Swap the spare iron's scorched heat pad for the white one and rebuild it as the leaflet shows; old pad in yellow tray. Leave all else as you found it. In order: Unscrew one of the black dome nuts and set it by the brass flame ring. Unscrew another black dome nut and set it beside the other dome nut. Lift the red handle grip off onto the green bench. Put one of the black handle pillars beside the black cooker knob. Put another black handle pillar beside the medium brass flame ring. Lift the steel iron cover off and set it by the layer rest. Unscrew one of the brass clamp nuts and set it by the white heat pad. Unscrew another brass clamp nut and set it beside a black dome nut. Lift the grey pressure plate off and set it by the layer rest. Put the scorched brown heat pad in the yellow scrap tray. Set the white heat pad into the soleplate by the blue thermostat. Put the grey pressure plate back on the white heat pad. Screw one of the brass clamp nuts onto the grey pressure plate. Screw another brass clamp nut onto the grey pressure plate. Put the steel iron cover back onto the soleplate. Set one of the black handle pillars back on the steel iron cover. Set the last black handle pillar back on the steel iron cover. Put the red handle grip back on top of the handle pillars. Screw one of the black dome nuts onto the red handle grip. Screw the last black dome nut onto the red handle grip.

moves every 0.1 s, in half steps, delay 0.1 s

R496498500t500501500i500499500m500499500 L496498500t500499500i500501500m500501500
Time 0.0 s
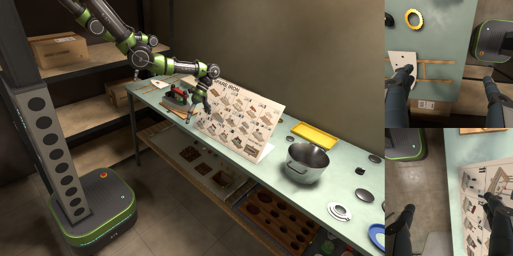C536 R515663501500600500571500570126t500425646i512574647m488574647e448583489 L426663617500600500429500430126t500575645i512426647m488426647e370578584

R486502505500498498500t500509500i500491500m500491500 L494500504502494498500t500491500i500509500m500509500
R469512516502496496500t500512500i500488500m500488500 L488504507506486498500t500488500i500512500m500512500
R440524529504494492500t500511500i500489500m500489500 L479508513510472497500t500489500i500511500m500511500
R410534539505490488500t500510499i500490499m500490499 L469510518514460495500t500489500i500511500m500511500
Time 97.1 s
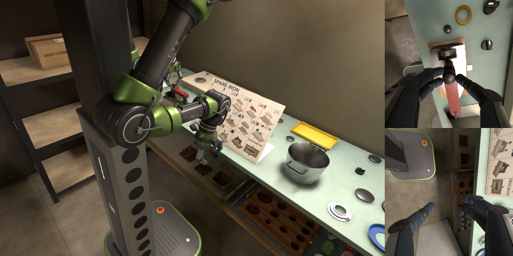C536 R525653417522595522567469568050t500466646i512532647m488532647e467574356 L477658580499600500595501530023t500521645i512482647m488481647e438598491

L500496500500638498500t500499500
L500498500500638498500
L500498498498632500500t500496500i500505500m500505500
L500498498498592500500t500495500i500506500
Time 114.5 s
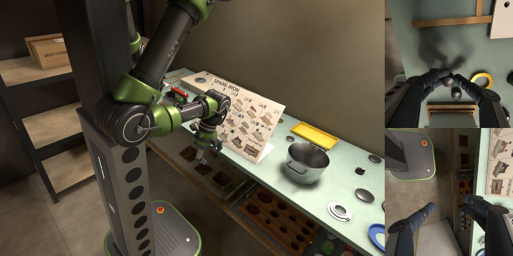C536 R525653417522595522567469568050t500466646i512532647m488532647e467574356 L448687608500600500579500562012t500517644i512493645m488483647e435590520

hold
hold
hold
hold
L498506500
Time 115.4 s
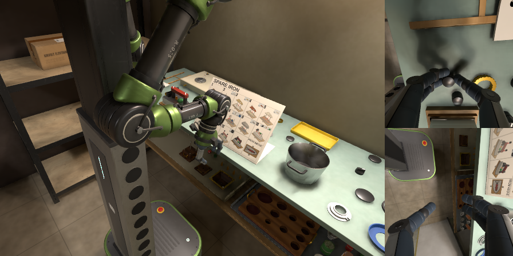C536 R525653417522595522567469568050t500466646i512532647m488532647e467574356 L447689608500600500579500562012t500517644i512493645m488483647e435590522

Lt500501500m500499500
Lt500502500i500498500m500498500
Lt500503500i500496500m500496500
Lt500504500i500495500m500495500
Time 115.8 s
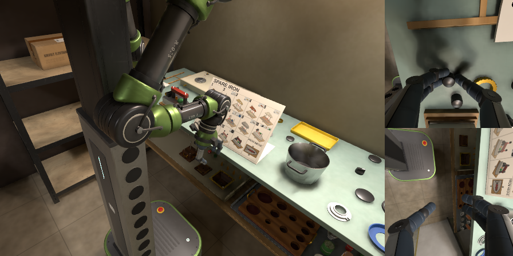C536 R525653417522595522567469568050t500466646i512532647m488532647e467574356 L448690608500600501578499562016t500520645i512491645m488482647e435589523

Lt500509500i500484501m500490500
Lt500508501m500490500
Lt500503501m500490500
hold
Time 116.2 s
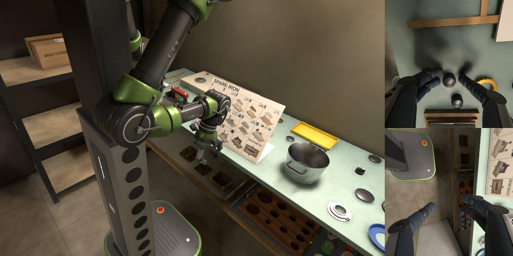C536 R525653417522595522567469568050t500466646i512532647m488532647e467574356 L448690608500600501578499562033t500528645i512479646m488476646e435589523

L500496498
L500480498
L500458498t500494498i500505499m500505499
L504424496t500489496i500509498m500511498
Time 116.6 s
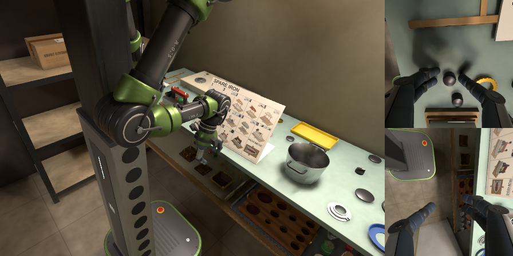C536 R525653417522595522567469568050t500466646i512532647m488532647e467574356 L448688608500600501578499562035t500526645i512476646m488471646e435590521

L511398489t500487496i500510498m500512498
L525384473t500495498i500504499m500506499
L542384456498498500500t500507502i500494501m500496501
L559394439498496500500t500514503i500488502m500490502
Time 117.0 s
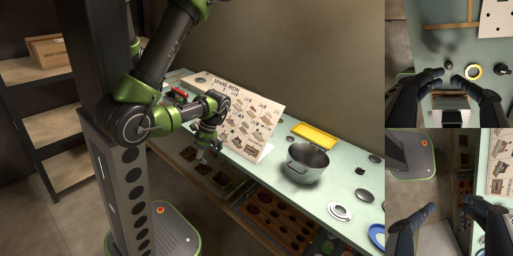C536 R525653417522595522567469568050t500466646i512532647m488532647e467574356 L451669605500600501578499563018t500517642i512483645m488481645e436595509

L572408430498494500500t500513503i500488502
L582426420
L589440414498494500500
L593454409498494500500
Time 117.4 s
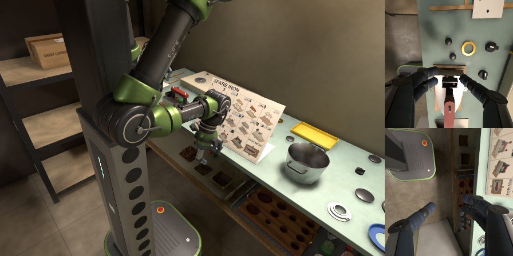C536 R525653417522595522567469568050t500466646i512532647m488532647e467574356 L465655592500600501576500565041t500529645i512472647m488472646e437597495

L593466407500494500500
L591480409500494500500
L585492414500494500500
L566504433
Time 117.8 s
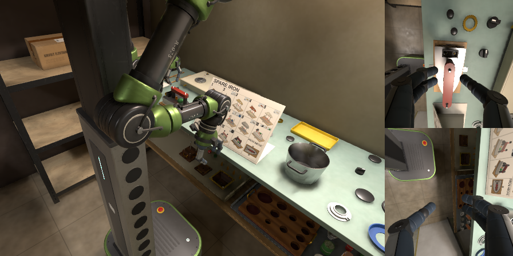C536 R525653417522595522567469568050t500466646i512532647m488532647e467574356 L481651576499600501573500568041t500530645i512471647m488472646e436598484

L544510456498498498500
L523510477
hold
hold
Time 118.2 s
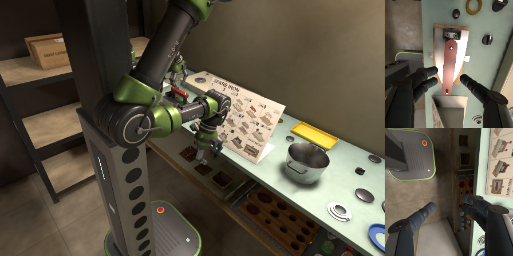C536 R525653417522595522567469568050t500466646i512532647m488532647e467574356 L487652570500600500573500569041t500530645i512471647m488472646e435598481

hold
hold
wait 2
L500514500
L500528498500498500500
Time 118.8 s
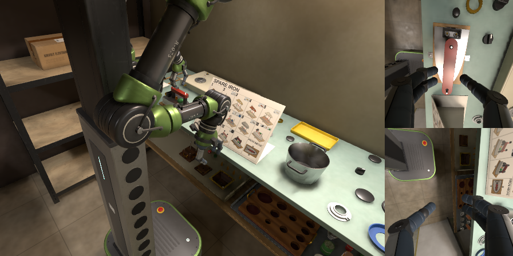C536 R525653417522595522567469568050t500466646i512532647m488532647e467574356 L487653570500600500573500569041t500530645i512471647m488472646e435598481

L502544498
L502548496t500496500i500504500m500504500
L500544498i500505500m500505500
L500534498t500495500
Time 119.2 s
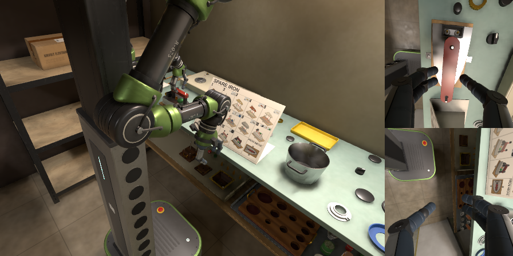C536 R525653417522595522567469568050t500466646i512532647m488532647e467574356 L487661570500600500572500569036t500527645i512474647m488474646e435598481

Lt500496500i500505500m500505500
L500508500t500496500i500505500m500505500
Lt500496500i500505500m500505500
Lt500496500i500505500m500505500
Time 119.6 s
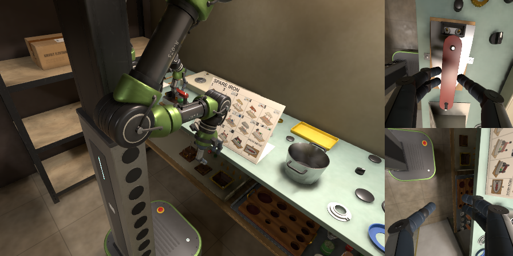C536 R525653417522595522567469568050t500466646i512532647m488532647e467574356 L487663570500600500572500569027t500523645i512479647m488479647e435598481

Lt500501500i500505500m500499500
Lt500498499i500502499m500502499
Lt500494498i500503498m500504498
Lt500490497i500505498m500507498
hold
Lt500492498
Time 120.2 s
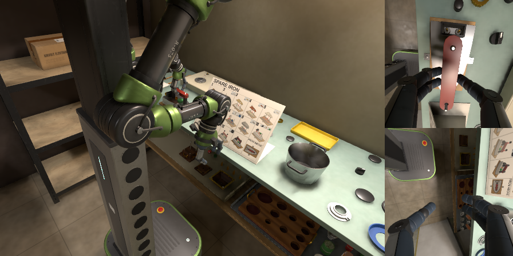C536 R525653417522595522567469568050t500466646i512532647m488532647e467574356 L487663570500600500572500569024t500521645i512480646m488480646e435598481

Li500506498
L500496498t500493498
L500482498
L500462500
L500440500
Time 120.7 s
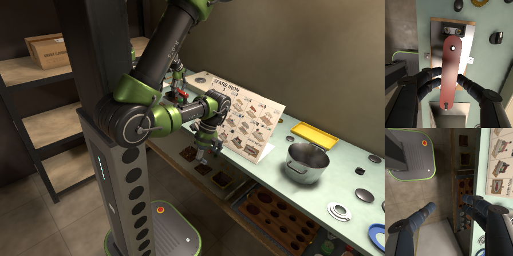C536 R525653417522595522567469568050t500466646i512532647m488532647e467574356 L487662570500600500572500569024t500521645i512480646m488480646e435598481

L502424500
L510426503500502500500
L524440507500506500500
L545474514500512500500
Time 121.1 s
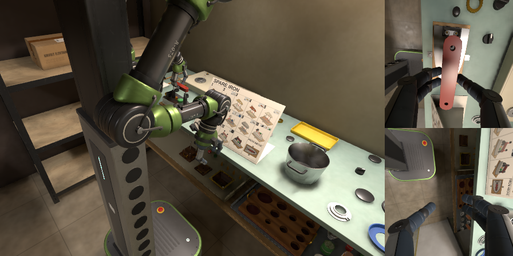C536 R525653417522595522567469568050t500466646i512532647m488532647e467574356 L488650570500600500573500569024t500521645i512480646m488480646e435598482

L565508521500518500500
L581544526500522500500
L589568529500524500500
L589586529500522500500
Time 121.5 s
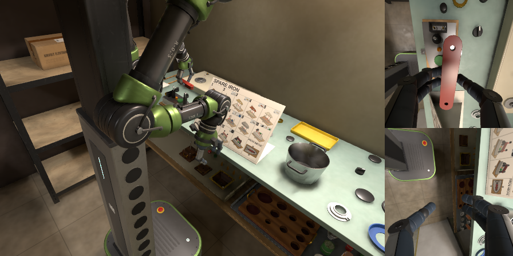C536 R525653417522595522567469568050t500466646i512532647m488532647e467574356 L499652574500600500580500561024t500521645i512480646m488480646e441598491

L587594527500522500500
L583598524500522500500
L577598524500520498500
L569598522500518498500
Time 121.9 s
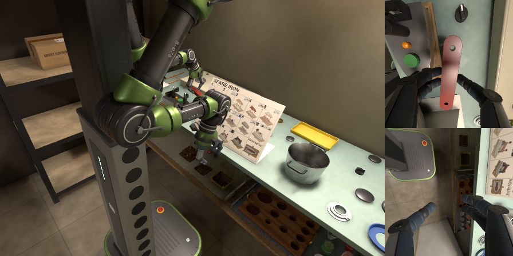C536 R525653417522595522567469568050t500466646i512532647m488532647e467574356 L514669579499600499587501549024t500521645i512480646m488480646e451594504

L561592519502516498500
L543574512502512498500
L526552507
L510526503
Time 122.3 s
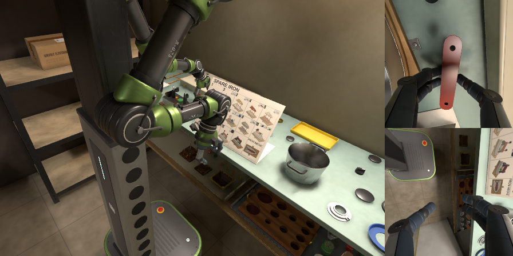C536 R525653417522595522567469568050t500466646i512532647m488532647e467574356 L524683582499600500591501541024t500521645i512480646m488480646e460589514

hold
L500500498
hold
hold
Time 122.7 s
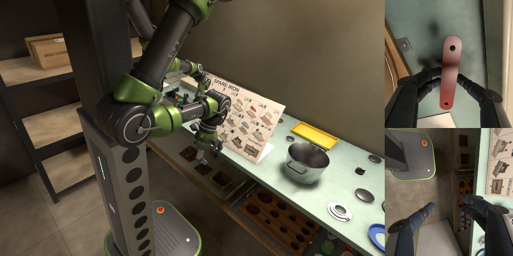C536 R525653417522595522567469568050t500466646i512532647m488532647e467573356 L526687582500600500591500541024t500521645i512480646m488480646e463587517

hold
hold
hold
L498504500500502500500
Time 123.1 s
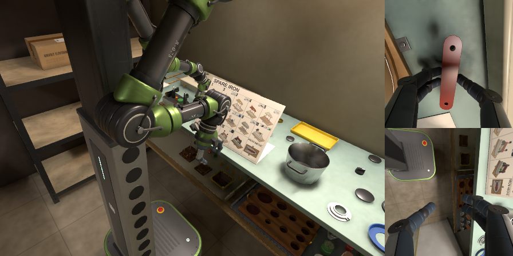C536 R525653417522595522567469568050t500466646i512532647m488532647e467574356 L526687582500600500591500541024t500521645i512480646m488480646e463587517

L496510500
L496514500
L498514500t500495499i500505499m500505499
L498510500t500498500i500502500m500502500
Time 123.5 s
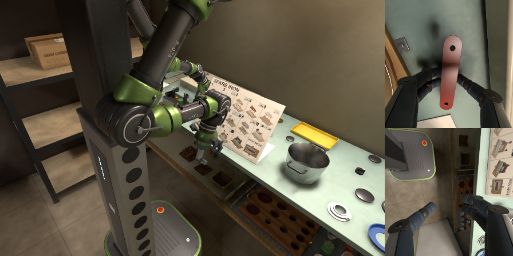C536 R525653417522595522567469568050t500466646i512532647m488532647e467574356 L525689582500600500592500540024t500521645i512480646m488480646e464586519

Lt500501500i500499500m500499500
Lt500502500i500498500m500498500
L500498500t500503500i500496500m500496500
Lt500504500i500495500m500495500
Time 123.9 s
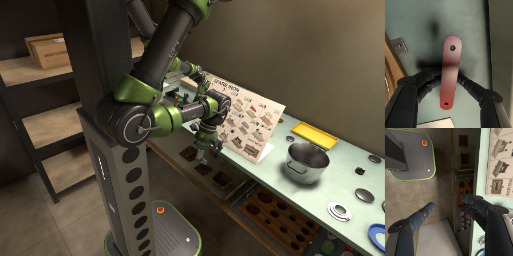C536 R525653417522595522567469568050t500466646i512532647m488532647e467574356 L525690583500600500592500540027t500523645i512479647m488479647e465586519

Lt500506500i500493500m500493500
hold
hold
L498498498t500502500
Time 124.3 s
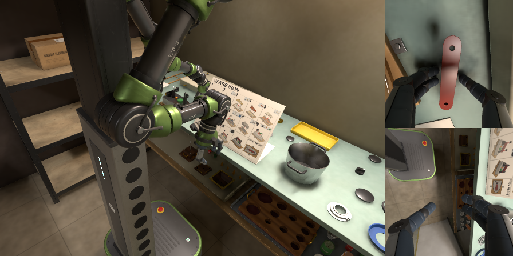C536 R525653417522595522567469568050t500466646i512532647m488532647e467574356 L525690583500600500592500540038t500528645i512473647m488473647e465585520

hold
hold
hold
hold
L500480498
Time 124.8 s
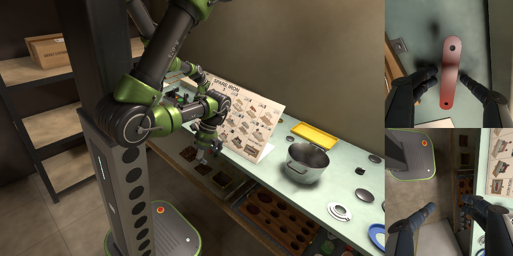C536 R525653417522595522567469568050t500466646i512532647m488532647e467574356 L525690583500600500592500540042t500530645i512471647m488471647e465585520

L498460498
L494426496500504500500
L487402489500508500500t500496500i500504500m500504500
L477384481500514500500t500497500i500502500m500502500
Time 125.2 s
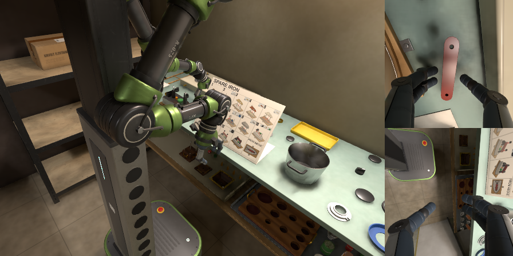C536 R525653417522595522567469568050t500466646i512532647m488532647e467574356 L525682582500600500592500539042t500530645i512471647m488471647e461588515

L465380472500520500500t500497500i500503500m500503500
L452386459500528500500t500498500i500502500m500502500
L439396449500538500500t500494499i500505499m500505499
L425414436500548500500t500499500i500501500m500501500
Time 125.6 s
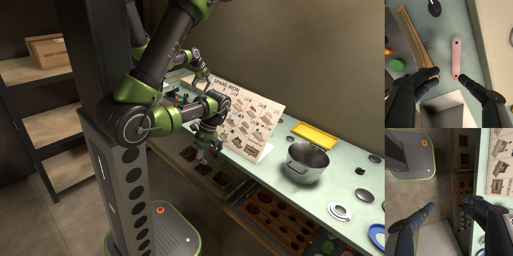C536 R525653417522595522567469568050t500466646i512532647m488532647e467574356 L518660576500600501597500524033t500526645i512475646m488475647e450595502

L414432429500554502500
L412458425498558502500
L416480430498556502500
L435502445498544500500t500501500
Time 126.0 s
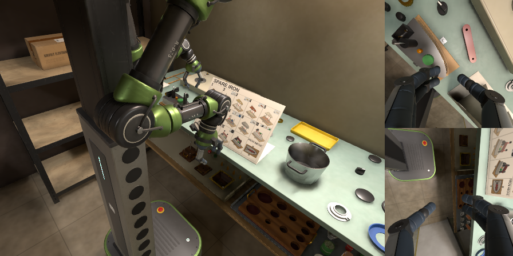C536 R525653417522595522567469568050t500466646i512532647m488532647e467574356 L503650564500600501600500491033t500525645i512476646m488475647e441598491

L456514464498530500500
L477514481
hold
hold
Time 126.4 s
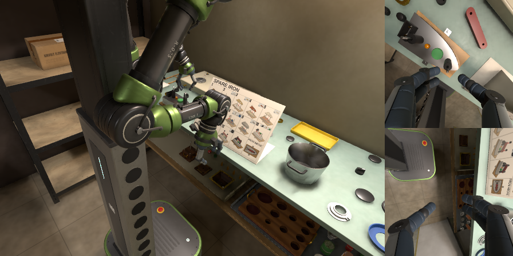C536 R525653417522595522567469568050t500466646i512532647m488532647e467574356 L497652559500600500598500478033t500526645i512475646m488475647e438598488

hold
L500500500
hold
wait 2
L500512500
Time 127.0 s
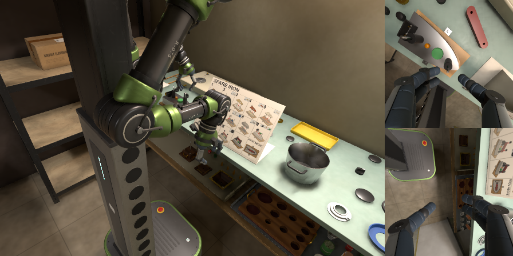C536 R525653417522595522567469568050t500466646i512532647m488532647e467574356 L497652559500600500598500478033t500526645i512475646m488475647e438598488

L500526500
L500546500
L500560500
L500560500
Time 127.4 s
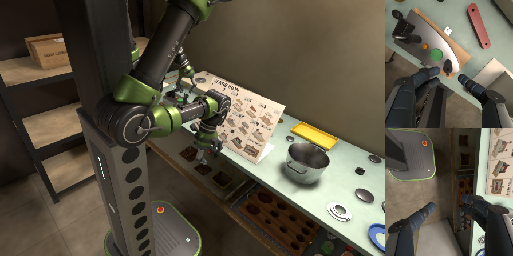C536 R525653417522595522567469568050t500466646i512532647m488532647e467574356 L497659559500600500598500478033t500526645i512475646m488475647e438598488

L500554500t500496500i500504500m500504500
L498540500t500495500i500505500m500505500
L498530498
L498518498t500495500i500505500m500505500
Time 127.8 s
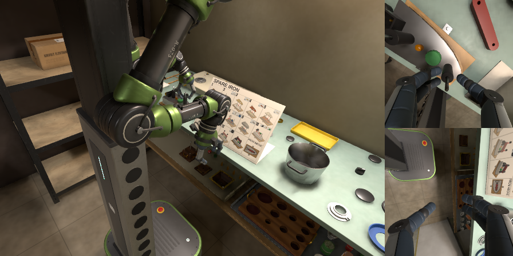C536 R525653417522595522567469568050t500466646i512532647m488532647e467574356 L497667559500600500598500478026t500522645i512479647m488479647e439598489

Lt500495500i500505500m500505500
Li500505500m500505500
Lt500495500i500505500m500505500
Lt500501500i500501500m500505500
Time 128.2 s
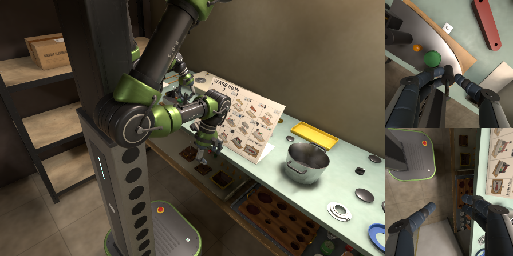C536 R525653417522595522567469568050t500466646i512532647m488532647e467574356 L497669559500600500598500478017t500518646i512483647m488484647e439598489

Lt500499500i500501500m500501500
Lt500496498i500504498m500503498
Lt500491497i500506498m500504498
Lt500492497m500505498
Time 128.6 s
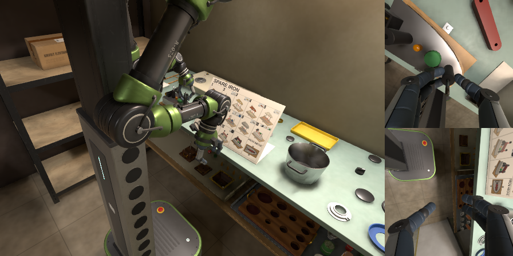C536 R525653417522595522567469568050t500466646i512532647m488532647e467574356 L497669559500600500598500478015t500517645i512484646m488485646e439598489

hold
L500498500i500506498m500505498
L500496500
L500482500m500506498
L500464500
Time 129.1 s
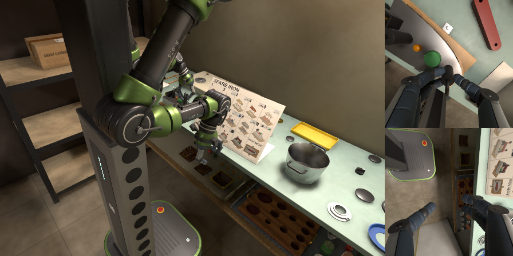C536 R525653417522595522567469568050t500466646i512532647m488532647e467574356 L497668559500600500598500478014t500516645i512484646m488485646e439598489

L500444500t500493498
L500432498i500507498
L500424498
L500422498
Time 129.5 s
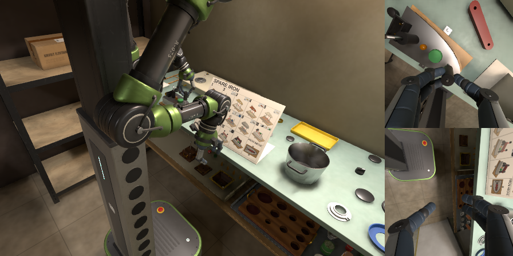C536 R525653417522595522567469568050t500466646i512532647m488532647e467574356 L497657559500600500598500478014t500516645i512485646m488485646e438598488

L500420500
L500420502
L501432512500494500500
L505452524500486500500
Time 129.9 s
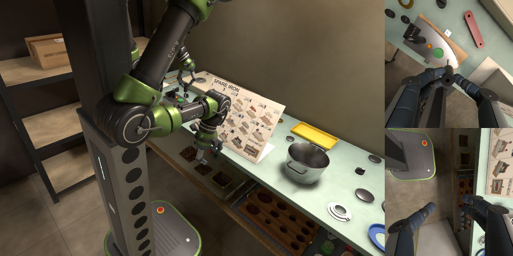C536 R525653417522595522567469568050t500466646i512532647m488532647e467574356 L497644560500600500598500479014t500516645i512485646m488485646e439598489

L510488547500474500500
L515522567500464500500
L516554583500454500500
L517574589500450500500
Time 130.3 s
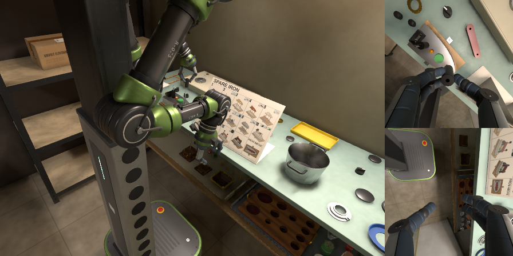C536 R525653417522595522567469568050t500466646i512532647m488532647e467574356 L499644568500600500600500495014t500516645i512485646m488485646e441598493

L517586591500450500500
L517592589502450500500
L518594587502452500500
L518596585502452500500
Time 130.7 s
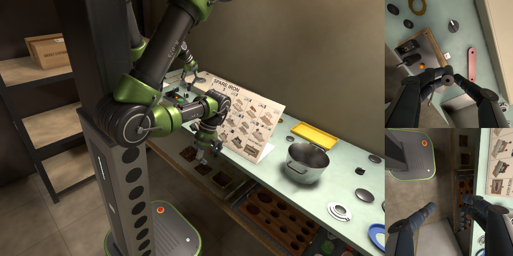C536 R525653417522595522567469568050t500466646i512532647m488532647e467574356 L503661586500600499596501528014t500516645i512485646m488485646e447595505

L516592579502456500500
L514586571504460498500
L509568555504470500500
L506546536502478500500
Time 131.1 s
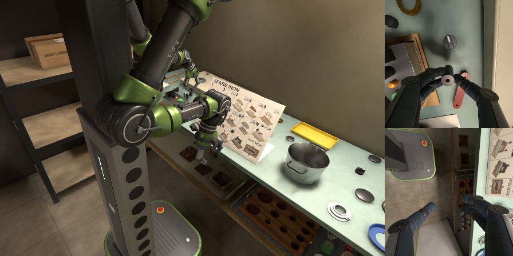C536 R525653417522595522567469568050t500466646i512532647m488532647e467574356 L506676599500600499586500551014t500516645i512485646m488485646e454589519

L503524518502488500500
hold
hold
hold
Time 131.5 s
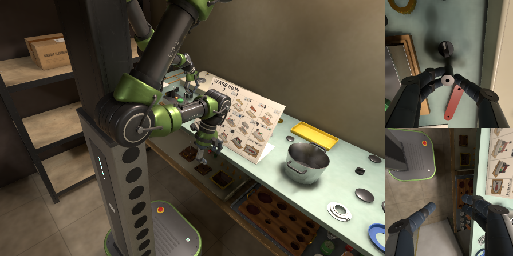C536 R525653417522595522567469568050t500466646i512532647m488532647e467574356 L506679602500600500583500555014t500516645i512485646m488485646e456587522

L498498500
hold
hold
hold
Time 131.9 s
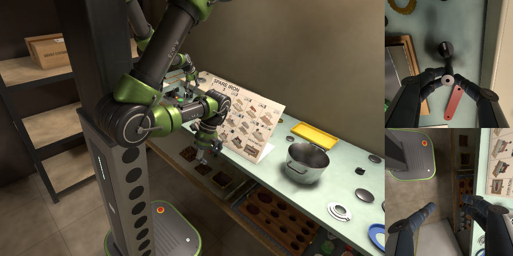C536 R525653417522595522567469568050t500466646i512532647m488532647e467574356 L506679602500600500584500555014t500516645i512485646m488485646e456587522

hold
L500504498
L500512498
L500518498498500500500
L498518498t500495498i500505498m500504499
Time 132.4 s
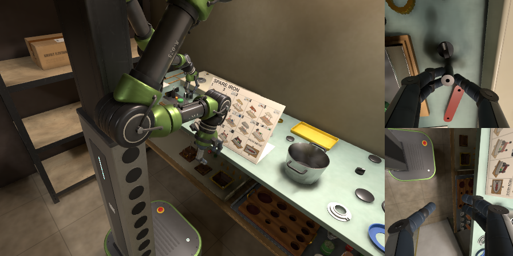C536 R525653417522595522567469568050t500466646i512532647m488532647e467574356 L506681602500600500584500555014t500516645i512485646m488485646e456586524

L498512498t500498499i500502499m500501499
Lt500501500i500499500m500499500
Lt500502500i500498500m500498500
Lt500503500i500497500m500497500
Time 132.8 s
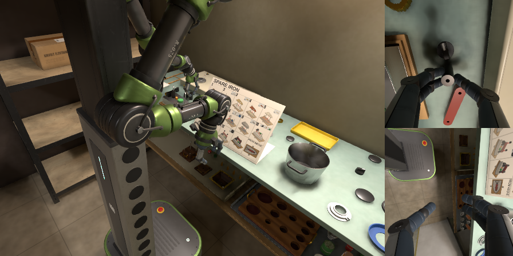C536 R525653417522595522567469568050t500466646i512532647m488532647e467574356 L506683602500600499584501555017t500518645i512484647m488484646e457585525

Lt500504500i500496500m500495500
Lt500508500i500492500m500492500
hold
hold
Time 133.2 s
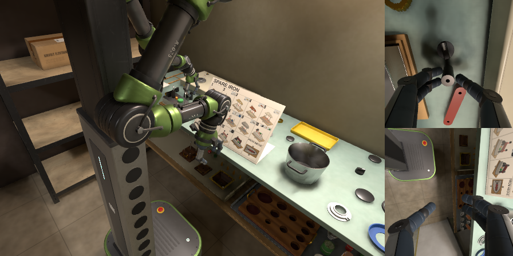C536 R525653417522595522567469568050t500466646i512532647m488532647e467574356 L506683602500600499584501555030t500524645i512477647m488477646e457585525

hold
L498480498
L498460498
L496430496500502500500
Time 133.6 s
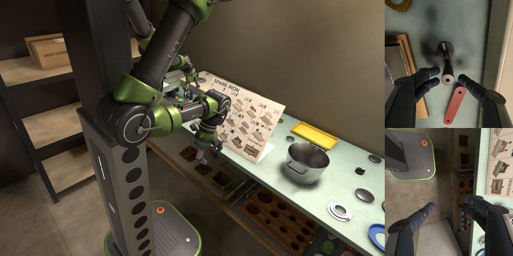C536 R525653417522595522567469568050t500466646i512532647m488532647e467574356 L506680602500600499584500555034t500526645i512475647m488475646e456586523

L490408491500504500500
L477394481500512500500
L462392468500522500500
L444400455500534500500
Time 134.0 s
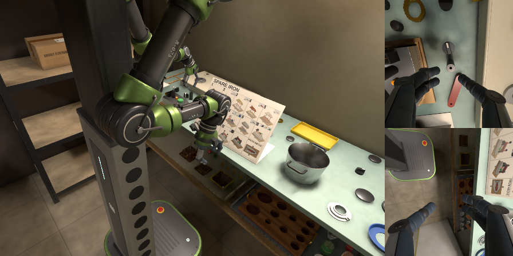C536 R525653417522595522567469568050t500466646i512532647m488532647e467574356 L504666600500600500586500551034t500526645i512475647m488475646e452590517

L429412444500544500500
L417432434500550500500
L410450429500554500500
L414474429500554500500
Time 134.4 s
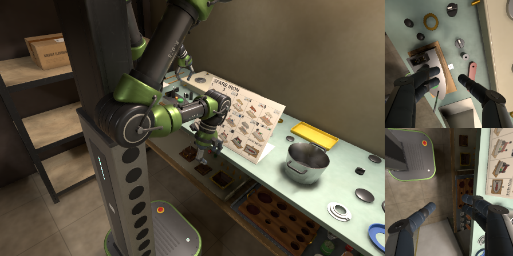C536 R525653417522595522567469568050t500466646i512532647m488532647e467574356 L492652591500600500596500528034t500526645i512475647m488475646e445595506

L423494438498548500500
L444512455498536500500
L465522472498522500500
L485518487
